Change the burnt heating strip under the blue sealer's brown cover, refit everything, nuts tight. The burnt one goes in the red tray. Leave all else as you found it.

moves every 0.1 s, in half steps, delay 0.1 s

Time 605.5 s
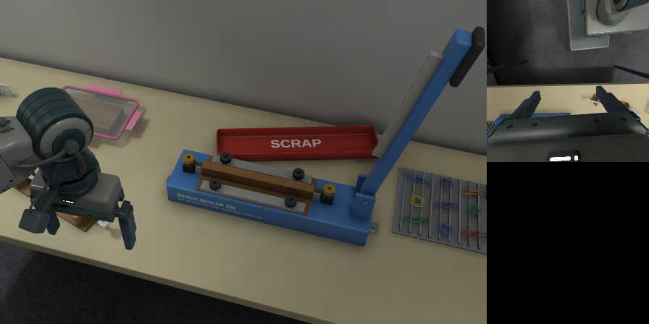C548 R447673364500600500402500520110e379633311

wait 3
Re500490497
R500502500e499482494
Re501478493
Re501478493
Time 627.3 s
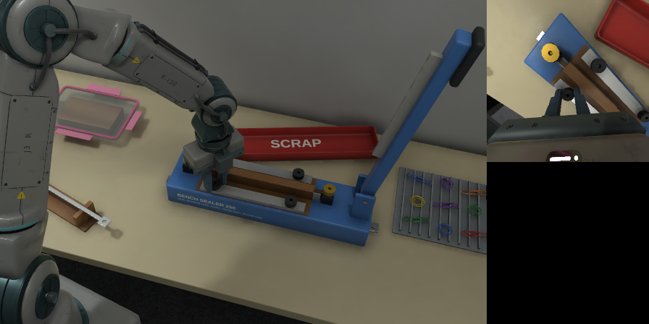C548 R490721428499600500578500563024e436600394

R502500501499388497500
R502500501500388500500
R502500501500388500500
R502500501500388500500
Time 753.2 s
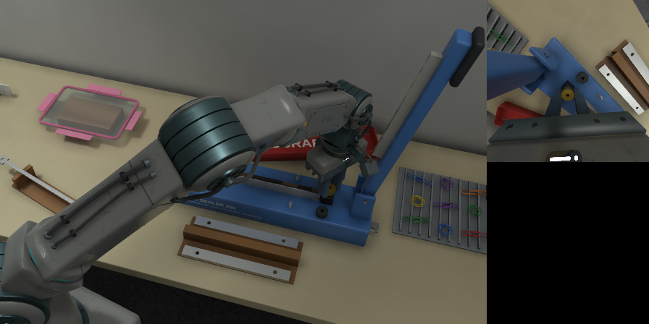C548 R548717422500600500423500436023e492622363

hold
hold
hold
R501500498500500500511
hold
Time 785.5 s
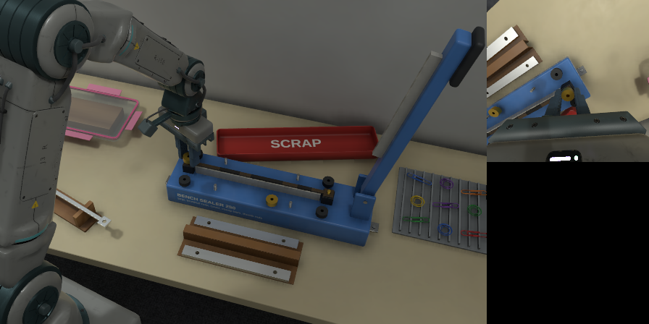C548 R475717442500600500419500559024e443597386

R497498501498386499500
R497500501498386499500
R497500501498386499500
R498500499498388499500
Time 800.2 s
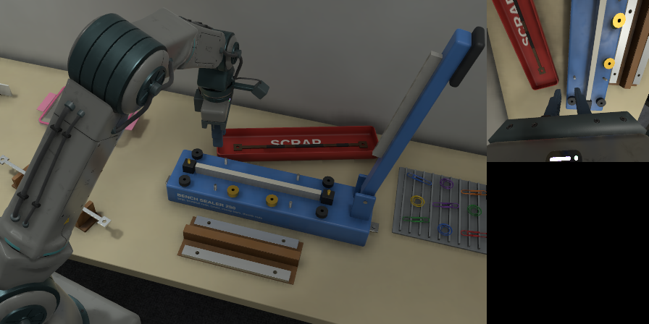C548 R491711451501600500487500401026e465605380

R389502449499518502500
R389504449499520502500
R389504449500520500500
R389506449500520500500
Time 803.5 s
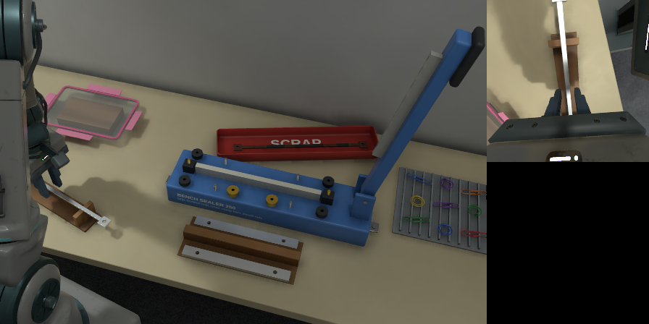C548 R403729429500600500445500416021e427596387

hold
R500500500500500500495
hold
R500498500500500500497
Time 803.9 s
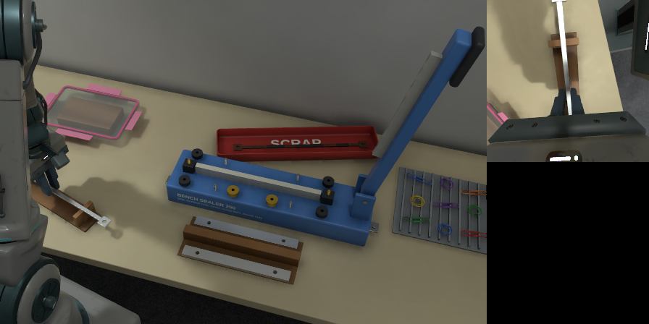C548 R403729429500600500445500416011e427596387

hold
R500500500500500500497
hold
hold
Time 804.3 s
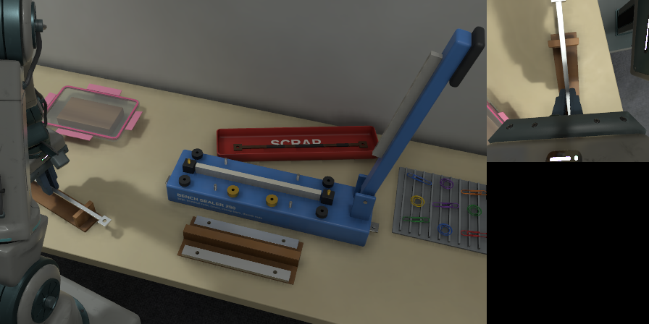C548 R403729429500600500445500416007e427596387

hold
R503486499
R508472497
R528462493
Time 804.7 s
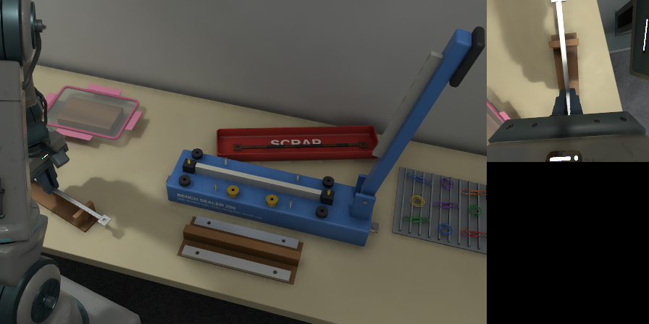C548 R403727429500600500445500416007e427595386

R552458487500498500500
R583462477500496500500
R605472469500496500500
R617478470498496499500
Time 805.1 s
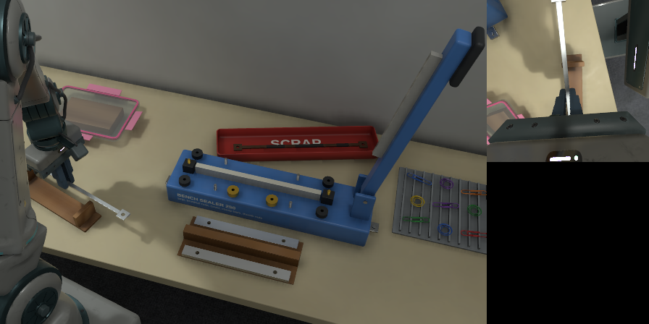C548 R416719425500600500447500415007e430591374

R622480470498494499500
R623480473498492499500
R623480473500490500500
R625482478500488500500
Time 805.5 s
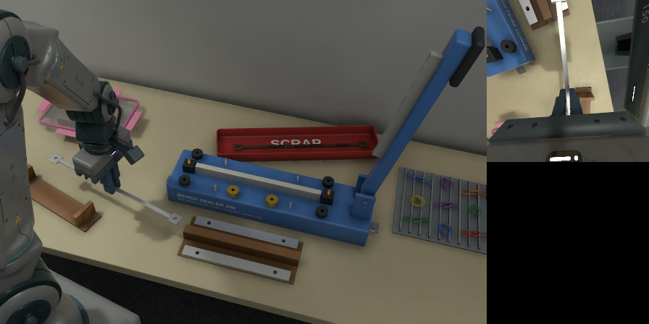C548 R442714419499600500451500413007e432588364

R626484481499486497500
R626484485499486497500
R623486491498484499500
R624488498498482499500
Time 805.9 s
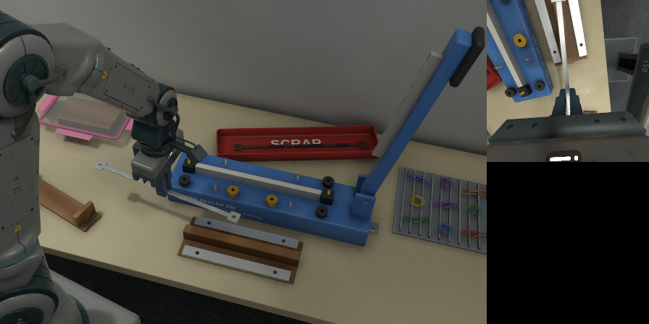C548 R469711416500600500459500409007e438589361

R625492507501482498500e575520504
R623496519501482498500e582528509
R616500534500484500500
R601508553498490499500
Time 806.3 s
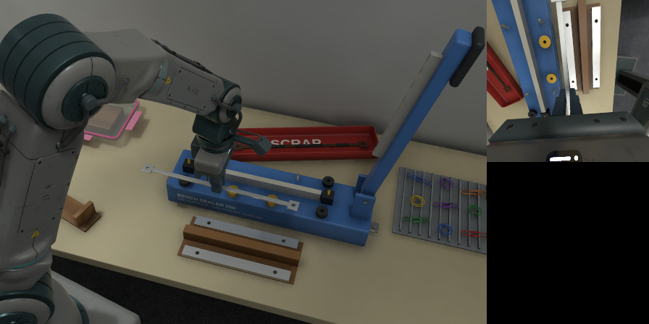C548 R495710418499600500472500404007e453593362

R583512565
R556512559501502498500
R530510545501504498500
R511506525
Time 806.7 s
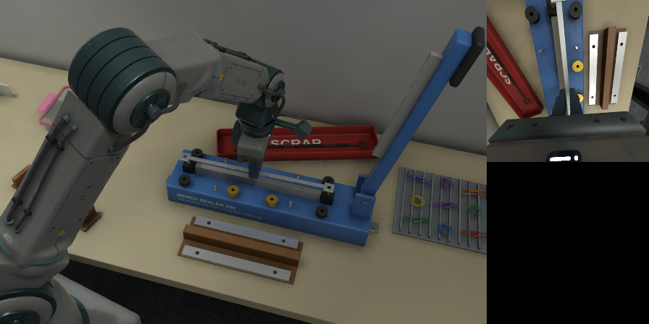C548 R510712429499600500474499403007e468602369

hold
hold
hold
R500504500
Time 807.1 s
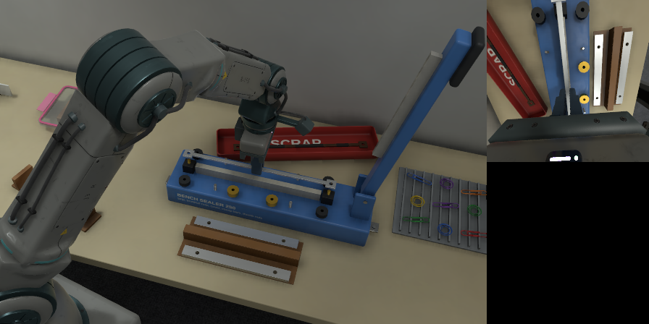C548 R511713432500600500473500404007e470604372

R500512500
R498518499
R498520499
R500514500
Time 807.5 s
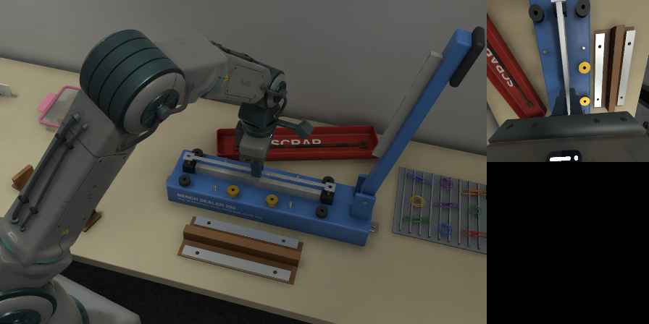C548 R511715432500600500473500404007e470605372

R500508500
R500504500
hold
hold
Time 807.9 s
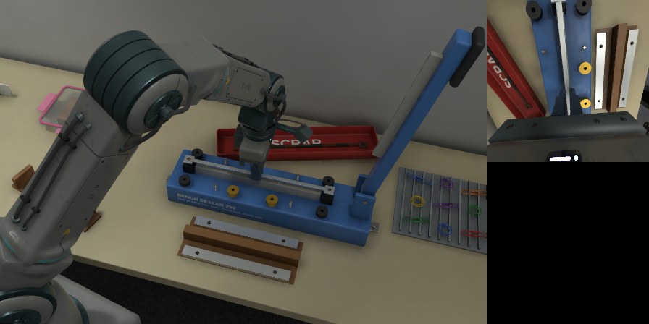C548 R511717432500600500473500404007e471606373

hold
R500504500
R500508500
R500510500
R500508500
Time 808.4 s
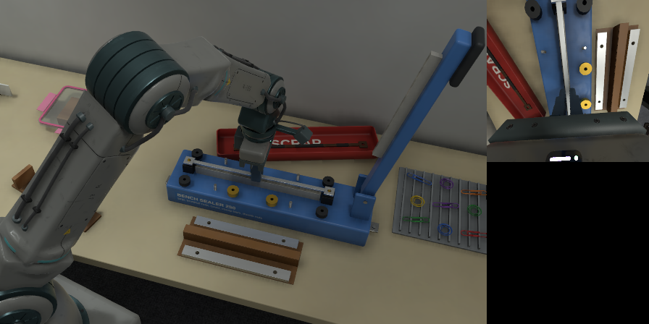C548 R511718432500600500473500404007e472606373

hold
R500502500
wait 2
R500500500500500500523
hold
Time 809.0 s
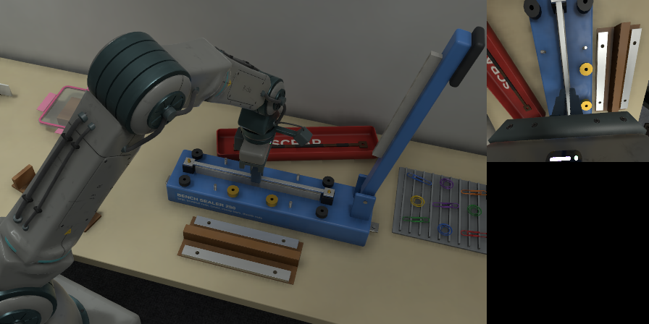C548 R511719432500600500473500404007e472606373

hold
hold
R500492500
R500480500
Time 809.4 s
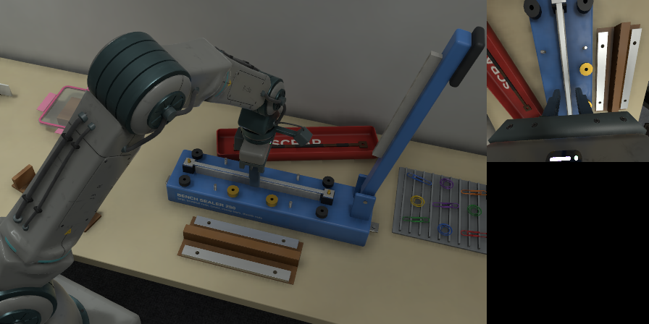C548 R511719432500600500473500404030e472606373

R495470497500486500500
R485466493500466500500
R475474486500442500500
R469488481500420500500
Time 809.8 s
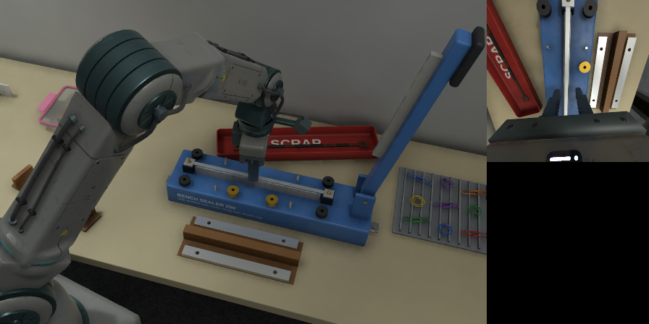C548 R509713431500600500490500401030e470604371

R465498481497408501500
R463502481497404501500
R466502482499416502500
R476502485500438500500
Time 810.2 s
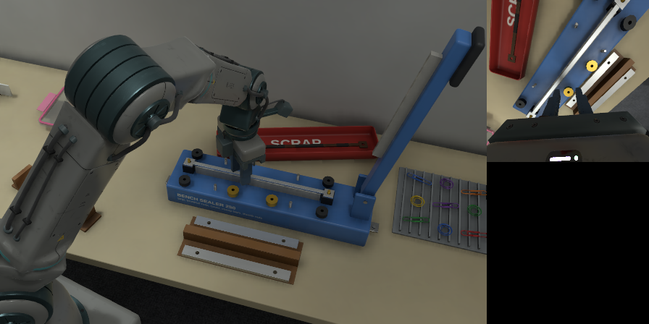C548 R502712427500600500553500415030e469601365

R486502491500462500500
R495500497500484500500
R498500499
hold
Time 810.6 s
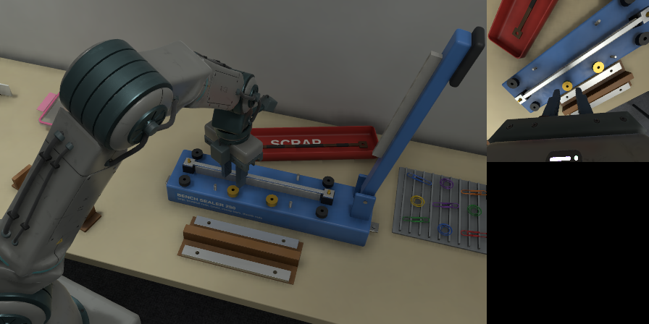C548 R499712425500600500572500430030e468600361

hold
R499508502500500500504
R497520501
R497532501
R498538499
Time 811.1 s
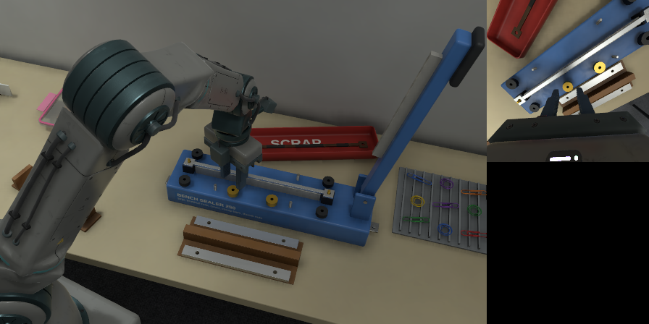C548 R499714425500600500572500430034e469601362

R500536500
R498530499
R498520499
R500514500
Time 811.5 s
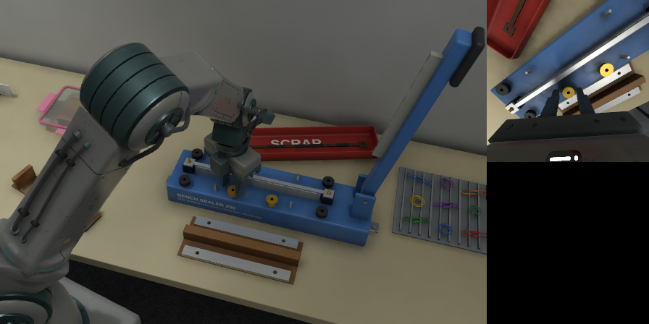C548 R499722425500600500572500430034e472604365

hold
hold
hold
hold
hold
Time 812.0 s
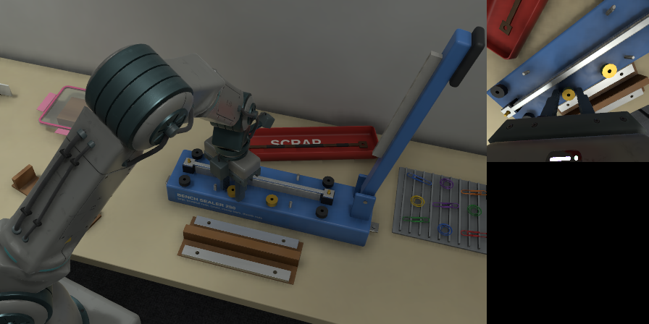C548 R499724425500600500572500430034e473605365

R500500500500500500466
hold
hold
hold
R500492500
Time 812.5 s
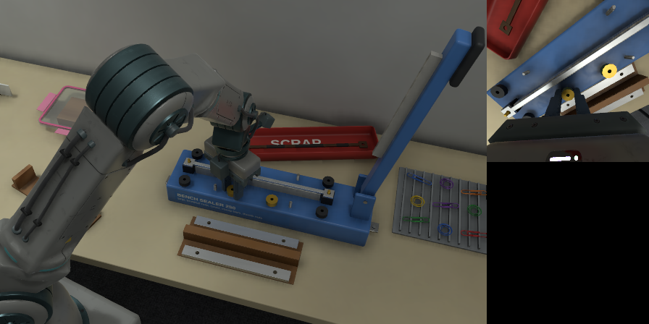C548 R499724425500600500572500430024e473605365

R498478499
R492462503500496500500
R482452511500490500500
R463454527500482500500
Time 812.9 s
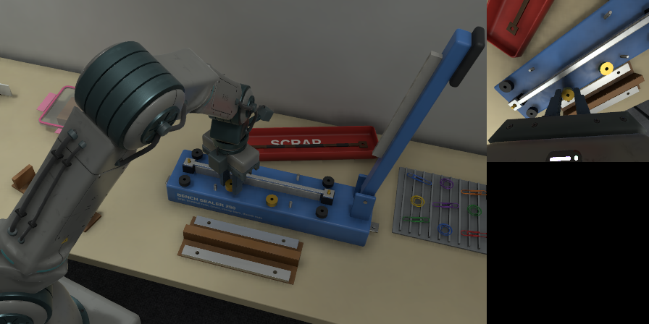C548 R497718426500600500573500432024e471603364

R440466543499472502500
R426478552499464502500
R422482554500462500500
R431484550500466500500
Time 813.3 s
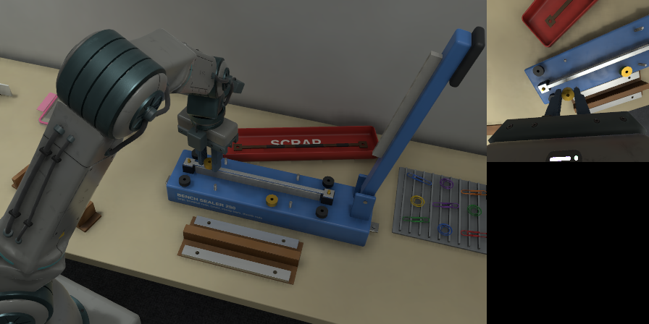C548 R485711435500600500586500449024e466600366

R447488537500476500500
R470494521500486500500
R487496509
hold
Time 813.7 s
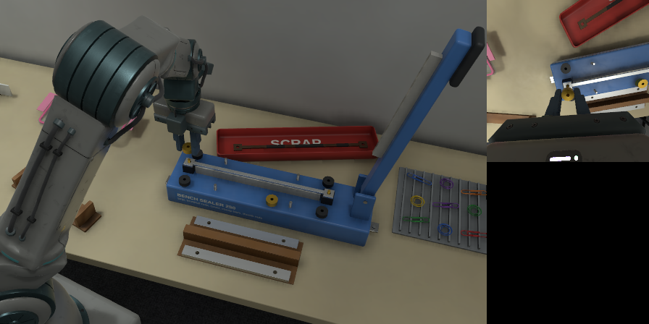C548 R475709442500600500593500463024e464600370

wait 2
R501500498
R501502498
R501510498
R502518496
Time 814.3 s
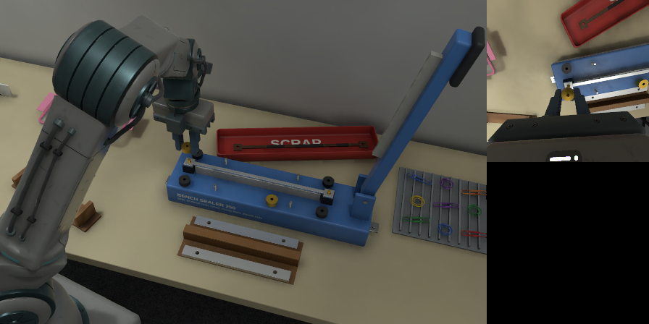C548 R475709442500600500593500463024e464600370

R502522496
R501520498
R498518499
R498518499
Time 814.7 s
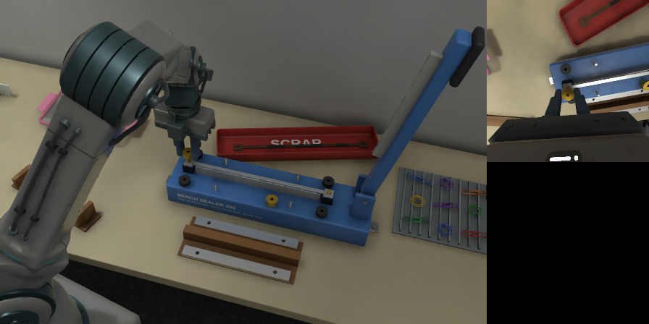C548 R475713441500600500593500463024e466601371

R500514500
R500510500
R500506500
hold
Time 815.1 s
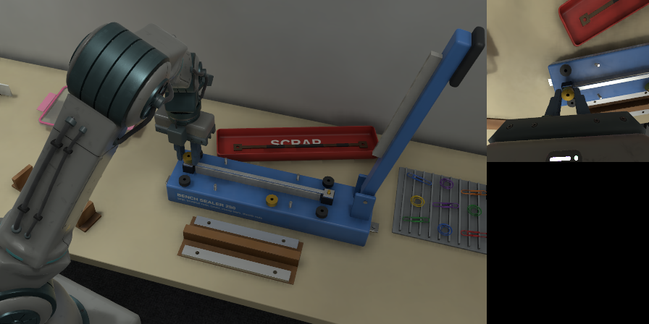C548 R475716441500600500593500463024e467603372

hold
R500502500502544501500
R500502500502590501500
R500502500500612500500
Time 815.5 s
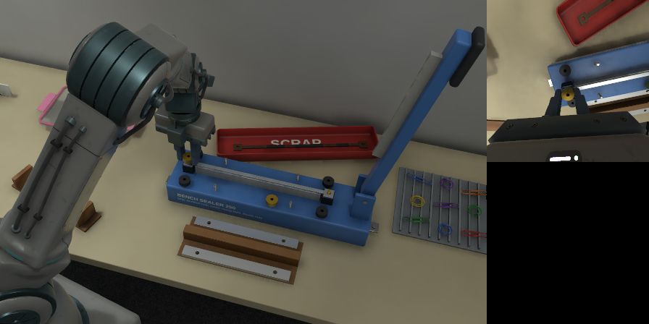C548 R475716441500600500588500453024e466602373

R501502498500614500500
R501502498502614501500
R501502498502612501500
R501502498502612501500
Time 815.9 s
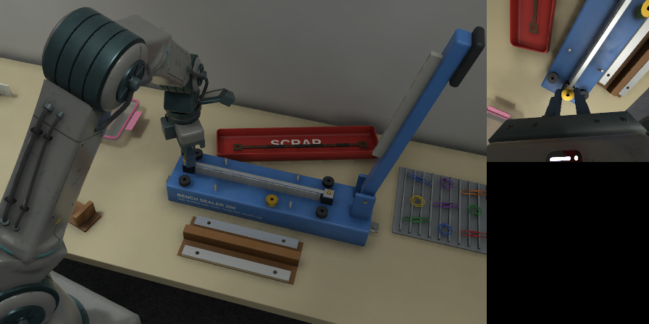C548 R475717441500600500525500403024e459600376

R501500498500614500500
R501500498500614500500
R502500496500612500500
R502500496502612501500
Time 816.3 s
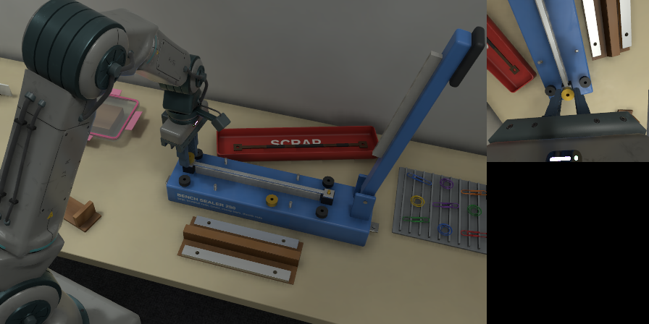C548 R475717442500600500446500416024e453598380

R500500496503612499500
R500500496501612498500
R500500496500614500500
R500500496500614500500
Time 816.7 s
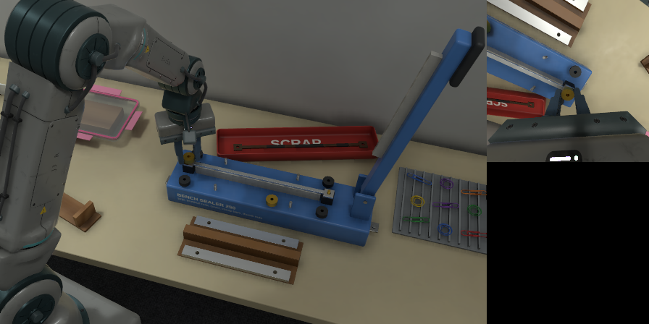C548 R475717442500600501404500472024e448598382

R500500496500612500500
R500500496499612502500
R500500496499612502500
R500500496502612501500
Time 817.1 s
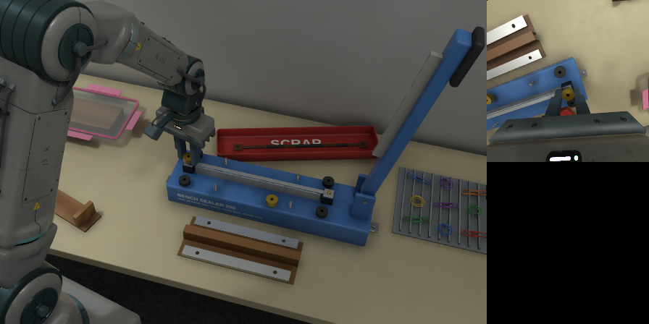C548 R475717442500600500420500560024e443597385

R500500496502614501500
R500500496501614503500
R500500496499612502500
R500500496499612502500
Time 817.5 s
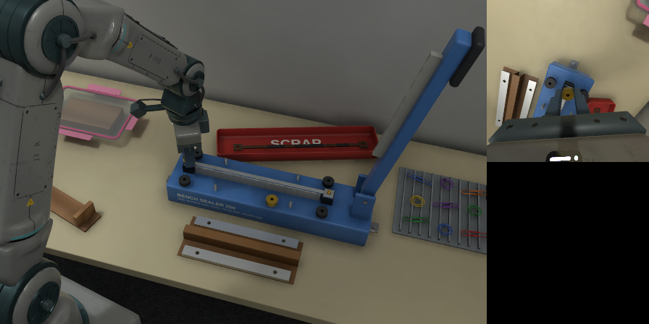C548 R475717441500600500490500600024e438597388

R500500496500612500500
R500500496500614500500
R500500496502614501500
R500500496502612501500
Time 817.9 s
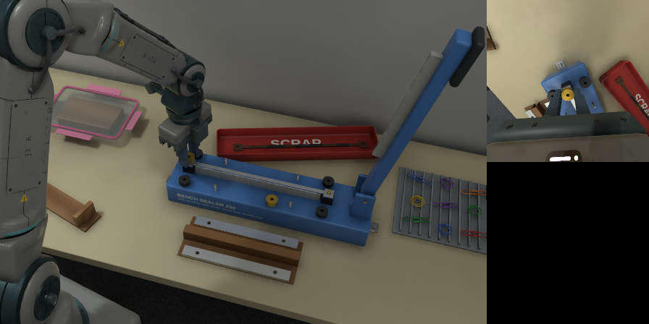C548 R475717441500600500566500575024e433598391

R500500496500612500500
R500500496500612500500
R499500497500612500500
R500500496499614502500
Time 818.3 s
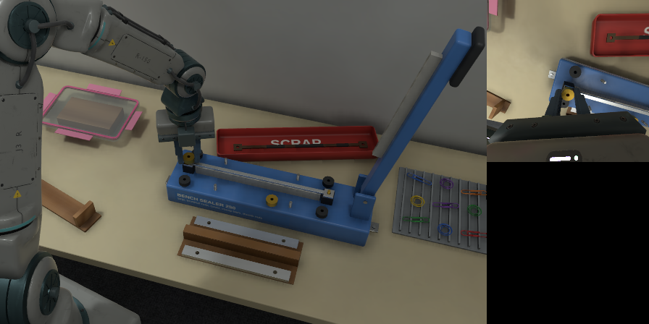C548 R475717441500600500600500502023e428599394

R500500496499606502500
R500500496500566500500
R502500496500526500500
hold
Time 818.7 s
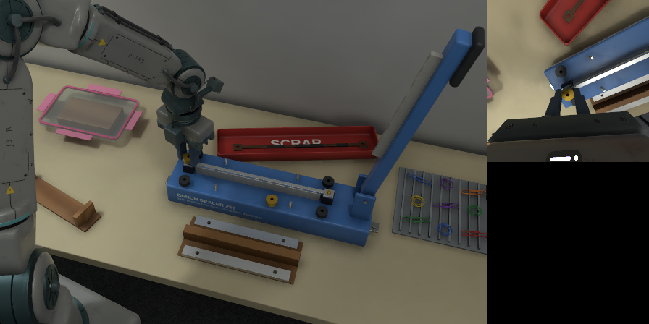C548 R475717441500600501578500438023e423601398

hold
R502500496497498501511
hold
R500500500500490500500
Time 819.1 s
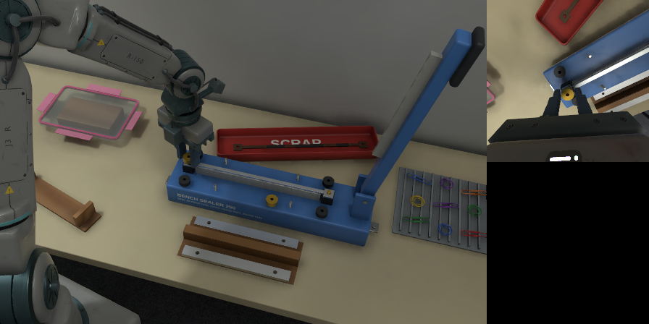C548 R475717441500600500577500436034e422601398

R497500501500454500500
R497500501500414500500
R502498501500392500500
R502498501500388500500
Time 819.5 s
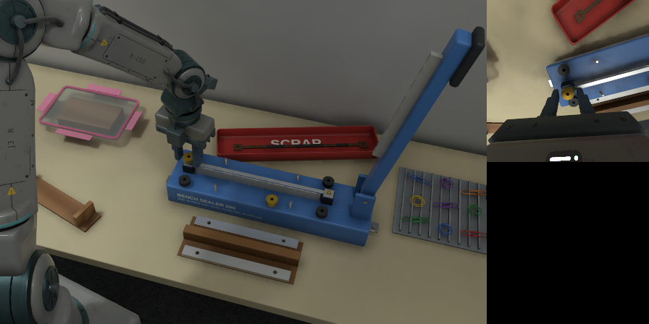C548 R475717441500600500593500464034e425600397

R500498500500388500500
R500500500500388500500
R500500500498388499500
R500500500501388498500
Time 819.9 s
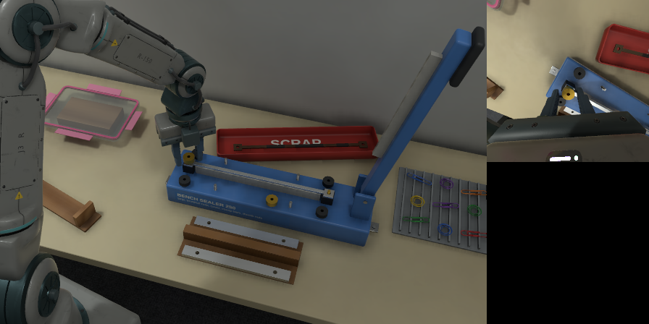C548 R475717441500600500590500544034e431599393

R500500500500388500500
R501500498498388499500
R500500500498388499500
R500500500500388500500
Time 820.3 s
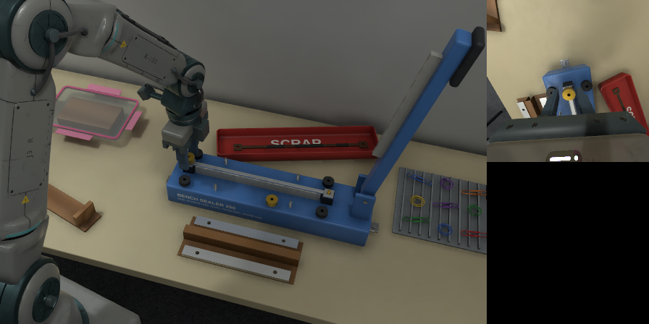C548 R475717441500600500529500596034e436598389

R500498500500388500500
R500498500498388499500
R500500500498388499500
R500500500500388500500
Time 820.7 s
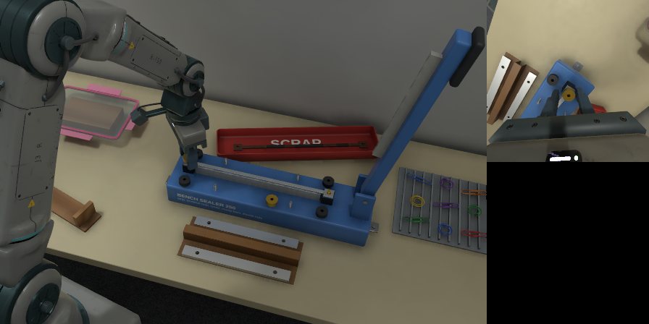C548 R475717441500600500458500591034e440597386

R503500499500388500500
R500500500498388499500
R500500500498388499500
R500500500498388499500
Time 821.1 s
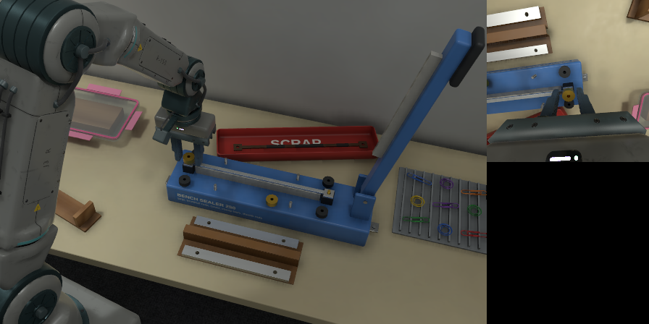C548 R475717441500600500402500521034e445597384

R501500498498388499500
R500500500498388499500
R500500500499388502500
R500500500499388502500
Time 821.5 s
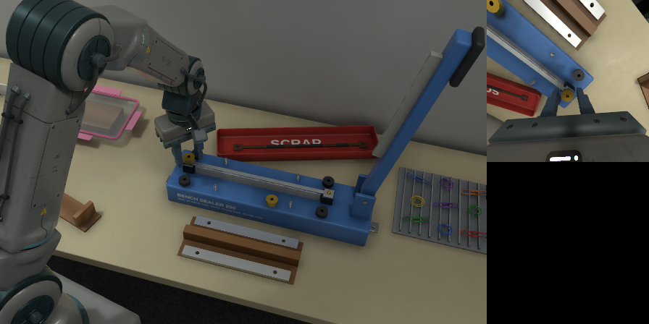C548 R475717441500600500413500451034e450598381

R500500500498388499500
R500500500498388499500
R500500500500388500500
R501502498500388500500
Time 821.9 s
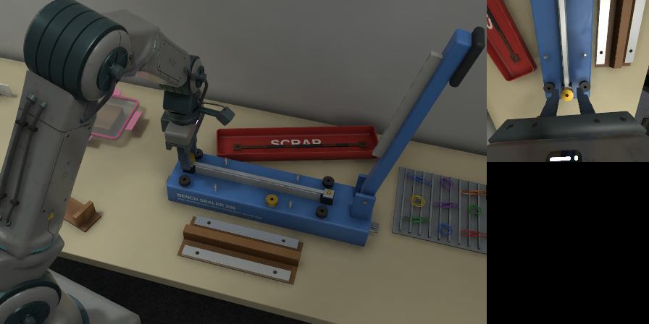C548 R475717441500600500487500401034e455599378

R500502500498388499500
R500500500498388499500
R500500500499388502500
R500500500499396502500
